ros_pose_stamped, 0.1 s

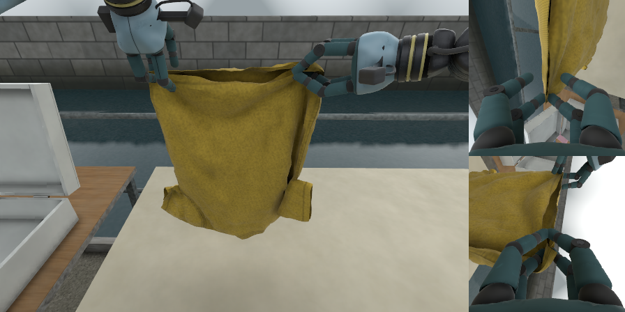R 557 -126 538, 57 80 -21, 6 22 97, 0, tips 19 -3 131, 19 6 133, -19 8 134, -19 -6 132. L 575 132 531, 62 0 -79, -79 1 -62, 39, tips 19 28 131, 19 -28 131, -19 -8 130, -19 9 130. Base. Head 0 32. Camera 144 -1 615, 85 0 -53, 0 -100 0
right_pose: {position: {x: 0.5573, y: -0.1263, z: 0.5376}, orientation: {x: 0.206, y: 0.750, z: 0.590, w: 0.215}}
right_gripper: {position: 0.0000}
right_thumb: {thumb_x: 0.0191, thumb_y: -0.0034, thumb_z: 0.1307}
right_index: {index_x: 0.0186, index_y: 0.0058, index_z: 0.1326}
right_middle: {middle_x: -0.0186, middle_y: 0.0079, middle_z: 0.1338}
right_ring: {ring_x: -0.0186, ring_y: -0.0057, ring_z: 0.1320}
left_pose: {position: {x: 0.5754, y: 0.1323, z: 0.5305}, orientation: {x: -0.666, y: 0.670, z: -0.231, w: 0.231}}
left_gripper: {position: 0.0395}
left_thumb: {thumb_x: 0.0187, thumb_y: 0.0279, thumb_z: 0.1310}
left_index: {index_x: 0.0186, index_y: -0.0278, index_z: 0.1311}
left_middle: {middle_x: -0.0186, middle_y: -0.0076, middle_z: 0.1298}
left_ring: {ring_x: -0.0186, ring_y: 0.0085, ring_z: 0.1296}
base: {forward: 0.0000, left: 0.0000, turn_left: 0.000}
head: {pan: -0.001, tilt: 0.550}

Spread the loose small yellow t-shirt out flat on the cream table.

right_pose: {position: {x: 0.5572, y: -0.1264, z: 0.5377}, orientation: {x: 0.206, y: 0.750, z: 0.591, w: 0.215}}
right_gripper: {position: 0.0001}
right_thumb: {thumb_x: 0.0189, thumb_y: 0.0183, thumb_z: 0.1167}
right_index: {index_x: 0.0186, index_y: -0.0299, index_z: 0.1067}
right_middle: {middle_x: -0.0186, middle_y: -0.0307, middle_z: 0.1070}
right_ring: {ring_x: -0.0186, ring_y: 0.0299, ring_z: 0.1069}
left_pose: {position: {x: 0.5753, y: 0.1324, z: 0.5306}, orientation: {x: -0.666, y: 0.670, z: -0.231, w: 0.231}}
left_gripper: {position: 0.0397}
left_thumb: {thumb_x: 0.0187, thumb_y: 0.0277, thumb_z: 0.1307}
left_index: {index_x: 0.0186, index_y: -0.0282, index_z: 0.1311}
left_middle: {middle_x: -0.0186, middle_y: 0.0020, middle_z: 0.1251}
left_ring: {ring_x: -0.0186, ring_y: -0.0026, ring_z: 0.1244}
